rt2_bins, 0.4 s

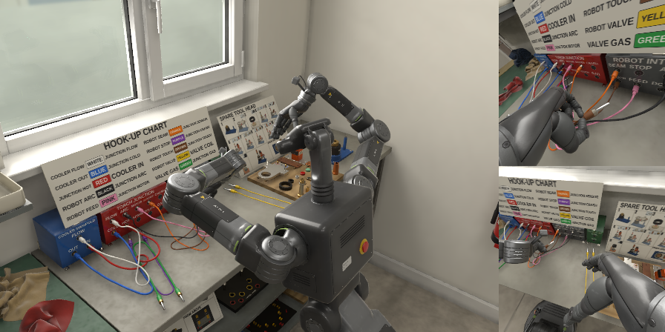R 396 -282 331, -27 55 -79, 94 -3 -34, 96, tips 15 -12 123, 21 106 124, 4 106 125, -13 107 122, -28 104 102. L 553 5 100, 17 -13 -98, -61 -79 0, 0, tips 18 -37 106, 19 -53 108, 6 -45 63, -10 -43 56, -22 -42 51. Base. Camera -432 937 974, 56 -68 -47, -77 -64 2

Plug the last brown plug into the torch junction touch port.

0 128 128 128 128 128 128 0 128 128 128 128 128 128 128 128 128 128 128 128 128 128 128 156 159 122 127 129 209 254 128 128 128 128 128 128 128 128 128 128 128 128 128 128 128 128 128 128
